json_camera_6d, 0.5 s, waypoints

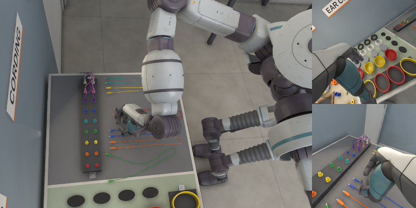R -147 91 1111, -56 51 65, -35 -86 37, 1, tips 24 43 133, 27 74 135, 9 54 93. L 217 433 758, -19 45 87, 98 -1 22, 119, tips 21 14 152, 30 -130 154, 6 -130 154. Base. Camera 1068, 19 -45 -87
{"right": {"position": [-0.147, 0.091, 1.111], "rotation": [-0.752, 0.022, -0.659, -0.350, -0.861, 0.370], "gripper": 0.001, "thumb": [0.024, 0.043, 0.133], "index": [0.027, 0.074, 0.135], "middle": [0.009, 0.054, 0.093]}, "left": {"position": [0.217, 0.433, 0.758], "rotation": [-0.111, -0.893, 0.435, 0.976, -0.015, 0.217], "gripper": 0.119, "thumb": [0.021, 0.014, 0.152], "index": [0.030, -0.130, 0.154], "middle": [0.006, -0.130, 0.154]}, "base": [0.000, 0.000, 0.000]}

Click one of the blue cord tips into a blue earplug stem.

{"right": {"position": [-0.167, 0.097, 1.112], "rotation": [-0.757, 0.015, -0.653, -0.340, -0.863, 0.374], "gripper": 0.001, "thumb": [0.024, 0.043, 0.133], "index": [0.027, 0.074, 0.135], "middle": [0.009, 0.054, 0.093]}, "left": {"position": [0.217, 0.433, 0.757], "rotation": [-0.110, -0.893, 0.436, 0.976, -0.015, 0.218], "gripper": 0.119, "thumb": [0.021, 0.014, 0.152], "index": [0.030, -0.130, 0.154], "middle": [0.006, -0.130, 0.154]}, "base": [0.000, 0.000, 0.000]}
